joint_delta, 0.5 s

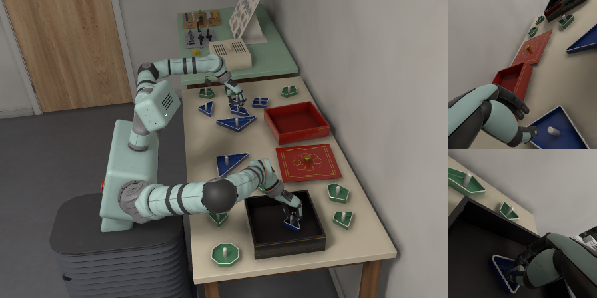R joints 132 66 -113 112 95 -87 135, 598 -206 854, 2 -1 -100, 86 -52 2, 6, tips 13 29 105, 17 47 106, 3 47 106. L joints 117 118 -98 99 144 -68 -18, 498 475 914, -1 0 -100, -84 55 1, 22, tips 13 -22 104, 18 -57 105, 4 -56 105. Torso joints 101. Base. Camera 341 -1302 1924, 4 82 -57, 99 -10 -7

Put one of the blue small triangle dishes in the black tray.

R500500500499500500499501t500499500i500501500m500501500 L479499477513490552467500t500500500i500500500m500500500 B500500500
